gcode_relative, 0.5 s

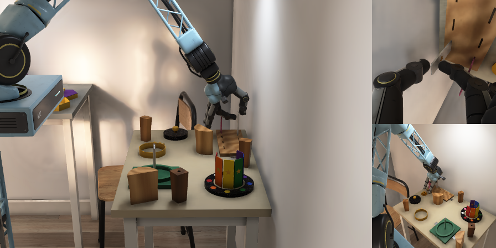R 764 385 902, 50 29 -82, -86 9 -50, 14, tips 0 -20 176, 30 125 157, 0 18 178, -30 121 160. Camera 561 -1280 1462, 1 94 -34, 100 -1 -1

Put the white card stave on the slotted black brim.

G91 G1 X-1.6 Y0.0 Z-2.3 A0.0 B0.0 C0.0 S0.0
M100 (thumb) 0.0 6.3 0.0
M100 (middle) 0.0 -4.1 0.0
